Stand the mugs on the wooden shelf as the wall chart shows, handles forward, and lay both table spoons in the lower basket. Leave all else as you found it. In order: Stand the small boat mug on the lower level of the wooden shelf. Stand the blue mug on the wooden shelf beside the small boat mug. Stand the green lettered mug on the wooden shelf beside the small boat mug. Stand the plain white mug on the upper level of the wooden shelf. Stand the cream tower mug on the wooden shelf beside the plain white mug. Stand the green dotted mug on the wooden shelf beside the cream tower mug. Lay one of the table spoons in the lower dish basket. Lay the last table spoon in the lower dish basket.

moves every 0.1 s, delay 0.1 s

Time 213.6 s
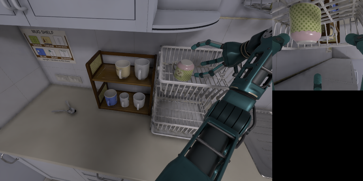C542 R567570376430554548429456445116t500434653i557533652m442533653e557574303 E499541

R506518519494502496500
R504515515496502496500
R502508509
R501503504499501498500
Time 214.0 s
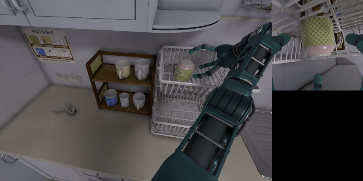C542 R569577384434560544426455450116t500434653i557533652m442533653e554564306 E499541

hold
hold
R493506504t500501500i497498500m502499500
R486512509t500504500m504498500
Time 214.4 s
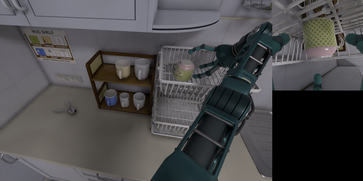C542 R570577384435561544425456451116t500434653i557533652m442533653e554564306 E499541

R481516513
R482516512t500507500i490494501m509495501
R485514510t500499500i499500500m501499500
R489510506500500501500t500504500i493496500m507496500
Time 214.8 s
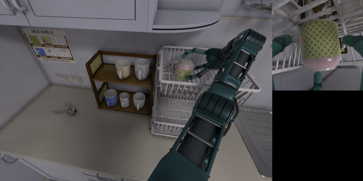C542 R564583388435561544425456451106t500438653i552530653m447531653e551571309 E499541

R494504503t500498499i504502499m497502499
Ri504502500
Rt500498500
hold
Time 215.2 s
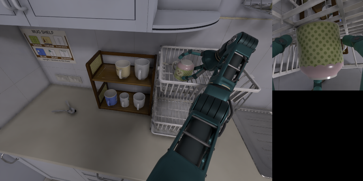C542 R561585390434561544425455451106t500438652i553531653m447531652e549574311 E499541

Rt500505500i497499500m503498500
Rt500508500i496498500m505497500
R500500500t500506500i496498500
Rt500502500i496498500m505497500
Ri496498500m505497500
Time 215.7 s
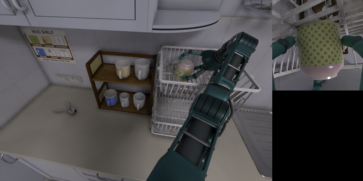C542 R561585390434561544425455451098t500444653i551529653m450529652e549574311 E499541

Ri496498500m505497500
Rt500502500i501500500m504497500
Rt500504500m500500501
Rt500505500m499500500
Rt500505500
Rt500501500i499499500m501499500
Rt500512499i483490499m517490498
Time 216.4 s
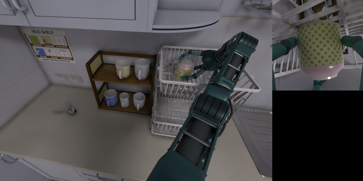C542 R561585390434561544425455451092t500449653i550529653m453527653e549574311 E499541

Rt500524495i467481493m532482492
Rt500532491i458476487m540477485
R500499500
R500494500
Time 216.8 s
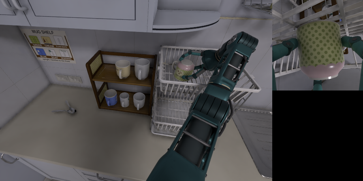C542 R561585390434561544425455451086t500451652i548528653m457525652e549574311 E499541

R500488500500500500500i458476486m537479486
R499483500
R499481500t500527493i457475486
R499486499
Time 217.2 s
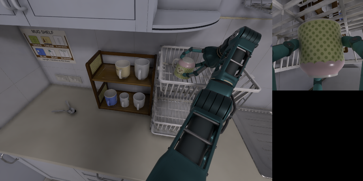C542 R560581390434561544425455451083t500454651i549528653m459524652e549570311 E499541

hold
Rm536481487
Rm537481487
Rm537481487
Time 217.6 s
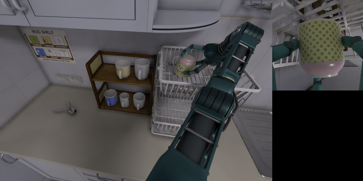C542 R560578390434561544425455451083t500454651i549528653m459524652e549567311 E499541

R499496497502499499500m537481487
R496493494505499498500m537481487
R493489490508498496500m537482487
R490487486511498494500m537482487
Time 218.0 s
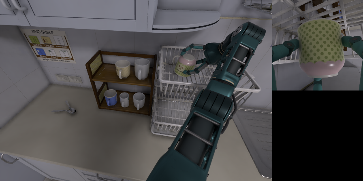C542 R560577389435561546425459448083t500454651i549528653m459524652e549570311 E499541

R486483482515498492500m537482487
R483481478518498491500m537482487
R479478474520498490500m538483487
R476477471521498489500m538483487
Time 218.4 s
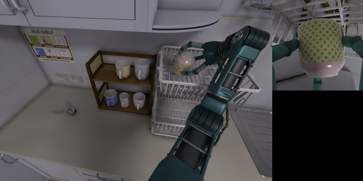C542 R554570382441557557422480440083t500454651i549528653m459524652e549585308 E499541

R474477469522499488500i457475485m538483486
R472478470522500489500m538483486
R468478474520501490500m538484487
R465478478517501492500i457475486m538484487
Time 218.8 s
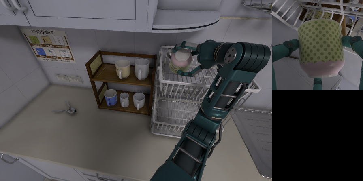C542 R544561370450547573422512439083t500454651i549528653m459524652e548599305 E499541

R462481483513501494500m538484487
R461486488510502496500t500526493m538484487
R457492494508502497500m538484487
R455498497506501497500m538484487
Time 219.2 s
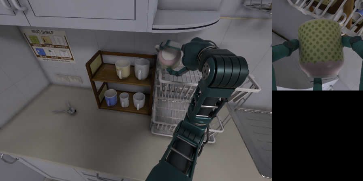C542 R530555365456538581422528444083t500454651i549528653m459524652e542604307 E499541

R454506500503501496500m538485487
R454513502500502495500m538485487
R454522503497503494500m538485487
R454531504494504493500m538485487
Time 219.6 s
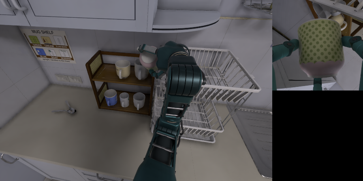C542 R510558365461537584422536448083t500454651i549528653m459524652e525608315 E499541

R454540504492505492500m538485487
R454546502491506491500i457475485m538485487
R454550499491507489500m538486487
R455551495492508488500m538486487
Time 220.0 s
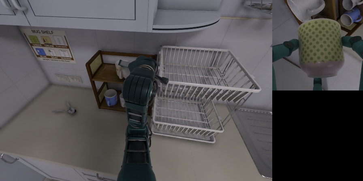C542 R494573366470548582423539450083t500454651i549528653m459524652e497618315 E499541

R457551492493508487500m538486487
R458551490493507487500m538486487
R458552489493507486500t501525494m538486488
R458552489494507485500m538486488
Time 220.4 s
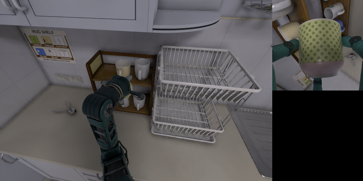C542 R474597363491562578426548453083t500454651i549528653m459524652e474633298 E499541

R458552488495506484500m538487488
R458552487496505483500m538487488
R458552486497505482500m538487488
R459552486497504482500t501525494m538487488
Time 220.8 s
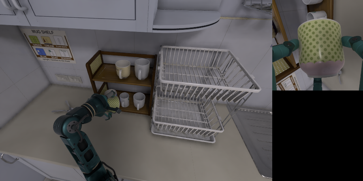C542 R457619358513567573435562455083t500454652i549528653m459524652e467642279 E499541

R459552486498503483500t501525494m538487488
R459553486499503483500t501525494m538487488
R460553485500502483500t501525494m538488488
R462551485500501483500t501525494m538488488
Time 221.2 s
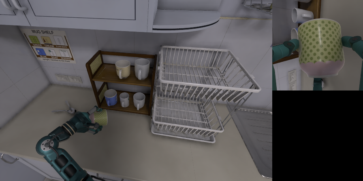C542 R440641353533562571451576457083t500454652i549528653m459524652e463645269 E499541

R467547485500500485500t501525494m538488488
R472541487500499487500m538488488
R478534489500498490500t501524494m538488488
R483528492500498492500t501524494m538488488
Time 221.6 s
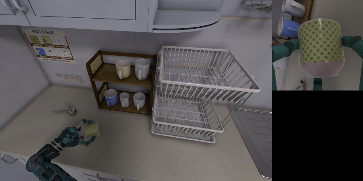C542 R429658348545554571466584458083t500454652i549528653m458524652e455642266 E499541

R490525495499498495500t501524494m538489488
R496522497t501524494m538489488
R499517499t501524494m538489488
R500511499t501524494m538489488
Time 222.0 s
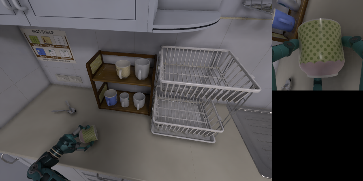C542 R424668345547550573474587457083t500454652i549528653m458524652e450638267 E499541

R500505500t501524494m538489488
Rt501524494m538489488
Rt501524494m538490488
Rt501524494m538490488
R501501500t501518496i466480491m527488493
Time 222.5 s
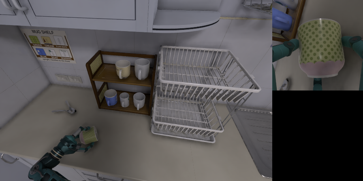C542 R424671345547551572474586457084t500454652i549528653m458524652e449637267 E499541

Rt500506499i488493499m510497499
Rt500499500i501500500m499500500
Rt500499500
Rt500499500i501501500m499501500
Rt500498500i501501500m499501500
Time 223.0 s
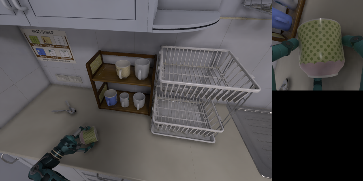C542 R424672345547551572474586457088t500452652i551529652m456525652e449637268 E499541

Rt500493500i504502500m495503500
R500500500t500485500i509505500m489507500
Rt500485500i509505500m489506500
Rt500491500i505503500
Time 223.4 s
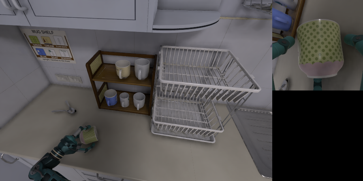C542 R424672345547551572474586456107t500440652i557533653m449530652e449637267 E499541

Rt500498501i501500500
Ri498499500
Ri497498500
Ri497498500
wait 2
R495495492
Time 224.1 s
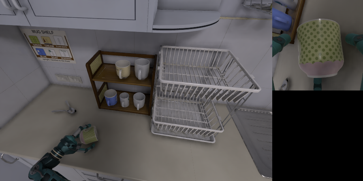C542 R424672345547551572474586456113t500435653i557533653m444532652e449637267 E499541

R490489485
R488487481501501502500
R491488484502501505500
R496491489503502511500
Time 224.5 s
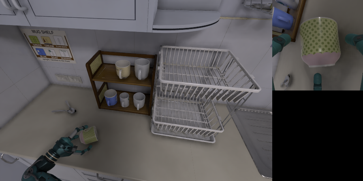C542 R421668340547551572473586457113t500436653i557533653m444532652e448637265 E499541

R503494494504503518500
R508495497506504527500
R511494498507505534500
R513494498507507539500
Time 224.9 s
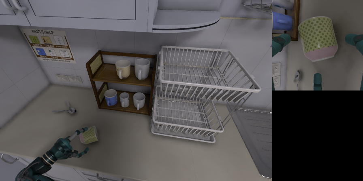C542 R421666337536557574451579463113t500436653i557533653m444532652e452641262 E499541

R515495497507508541500
R516496498506509543500
R516497499505510543500
R516498500502511544500
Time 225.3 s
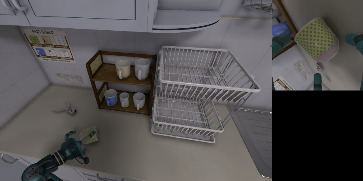C542 R425664336509562578412541477113t500436653i557533653m444532652e464648259 E499541

R515499500500511544500
R514500500498512544500
R513501501495513544500
R511501502492514544500
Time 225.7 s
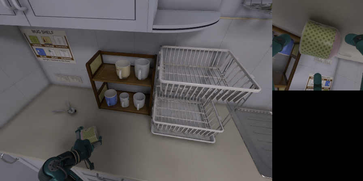C542 R431663336483558579402481493113t500436653i557533653m444532652e475652257 E499541

R509500502489514544500
R507499503485515543500
R506498504482515541500
R504499505480514539500
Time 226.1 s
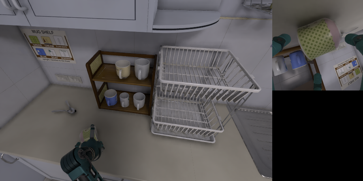C542 R434663337464553577433428518113t500436653i557533653m444532652e484654256 E499541

R503499506479513538500
R503500506476514536500
R503500506473514534500
R503501507471514533500
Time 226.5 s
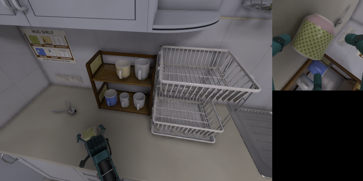C542 R436663339451552571484415551113t500436653i557533653m444532652e488654258 E499541

R503500508469514532500
R504500508466514531500
R505500508464513528500
R506499508462513526500
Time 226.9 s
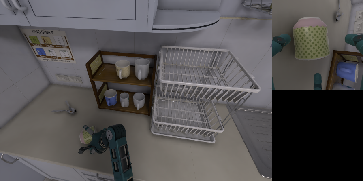C542 R437663342441555558531449580113t500436653i557533653m444532652e491652265 E499541

R507498508461512523500
R507499509460512521500
R507500509460511519500
R507500509459511517500
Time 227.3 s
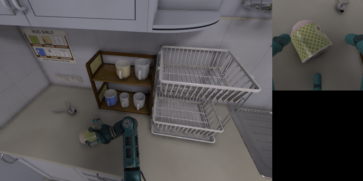C542 R440663345430560538554510584113t500436653i557533653m444532652e494650275 E499541

R507501509459509515500
R506501508461508512500
R505502507464507510500
R503503506468505509500
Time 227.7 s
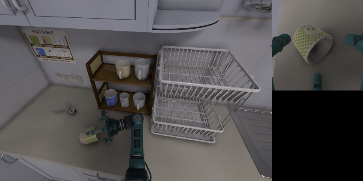C542 R443663348420559513556564554113t500436653i557533653m444532652e497645284 E499541

R502503505473504507500
R501502503478503505500
R501502502483502504500
R500501502490501502500
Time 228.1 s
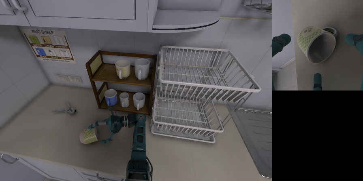C542 R444664350415552497550583523113t500436653i557533653m444532652e498642290 E499541

hold
R500500500500500500500
hold
hold
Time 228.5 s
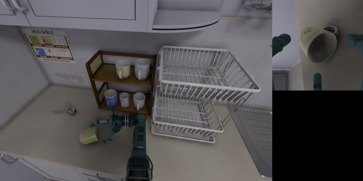C542 R444664350413549492548587512113t500436653i557533653m444532652e498641291 E499541

R491504499500500500500
R482509499499499500500
R477512498
R478512498
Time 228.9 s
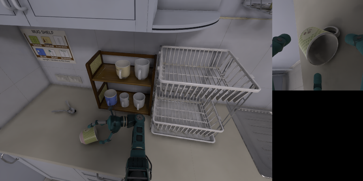C542 R441665350413549492548587512113t500436653i557533653m444532652e497641292 E499541

R481511497
R486508498
R493504499
hold
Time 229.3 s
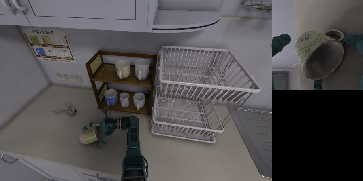C542 R433670349413549491548587511113t500436653i557533653m444532652e494640292 E499541

hold
R500500500t500501500i498499500m503498501
Rt500504500i496498500m505497501
Ri496498500m505497500
Ri496498500
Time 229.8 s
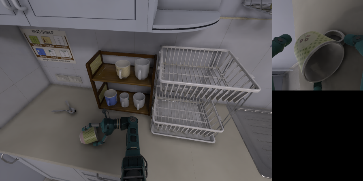C542 R432671349413549491548587511107t500438653i554531653m447530653e493640292 E499541

Rt500502500i496498500m503498500
Rt500502500i496498500m504498500
Rt500503500i496498500m504498500
Rt500503500i496498500m504498500
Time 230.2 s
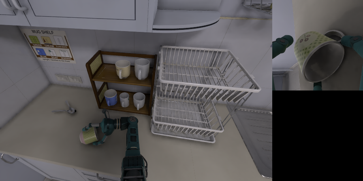C542 R432671349413549491548587511100t500440653i550529653m451529653e493640292 E499541

Rt500503500i496498500m499500500
Rt500503500i499500500
Rt500503500
Rt500503500
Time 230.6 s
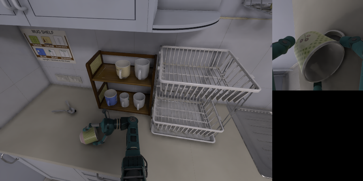C542 R432671349413549491548587511095t500445653i548528653m450529653e493640292 E499541

Rt500504500
Rt500504500
Rt500504500
Rt500505500
Rt500505500
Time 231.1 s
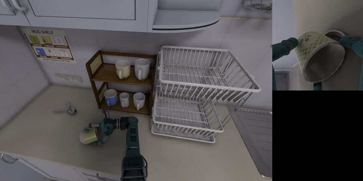C542 R432671349413549491548587511092t500450653i548528653m450529653e493640292 E499541

Rt500505500
Rt500501500
Rt500511498i485491499m515491499
Rt500523494i469482493m531482494
Rt500532489i459477486m541476487
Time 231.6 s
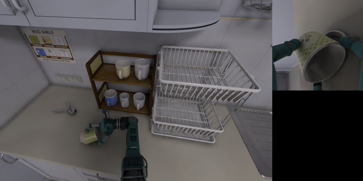C542 R432670349413549491548587511085t500455653i546526653m452528653e493640292 E499541

R500499500
R500494500
R499488500
R499483500m541476486
